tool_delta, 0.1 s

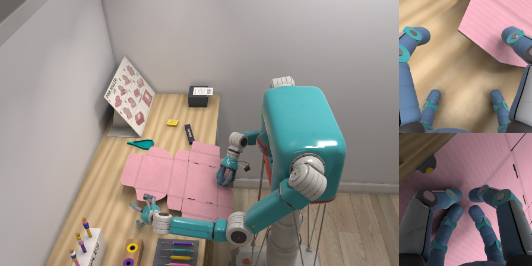R 41 1340 1235, -38 71 -59, -87 -50 -4, 16, tips 0 -15 123, 15 0 123, 0 15 123, -13 0 122. L -303 1297 1062, -49 48 73, 42 -60 68, 100, tips 0 57 123, 56 0 123, 0 -57 123, -57 0 123. Base. Camera 2196, -3 64 77, 100 5 0

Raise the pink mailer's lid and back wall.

R500500500500500500501t500499500i501500500m500501500r497500501 L499501501500500500501t500500501i500500500m500500500r500500500 B500500500
